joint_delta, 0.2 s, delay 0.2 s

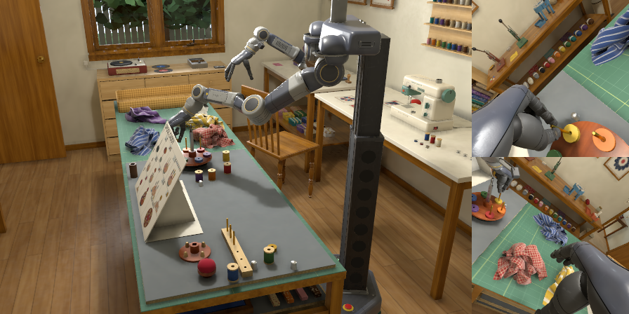R joints 85 69 -63 108 76 -84 -1, 440 -364 318, 0 0 -100, 97 26 0, 96, tips 15 -12 123, 21 106 124, 4 106 125, -13 107 122, -28 104 102. L joints -6 62 -51 40 14 -63 52, 695 11 136, 3 0 -100, -99 -15 -3, 0, tips 15 -36 125, 16 -52 126, 7 -43 69, -10 -40 62, -22 -40 56. Torso joints 725. Base. Camera 300 1837 841, 7 -92 -39, -100 -7 -2

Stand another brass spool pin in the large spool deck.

L495495500485496516503500t501494498i501505499m500500500r500500500l500500500 B500500500
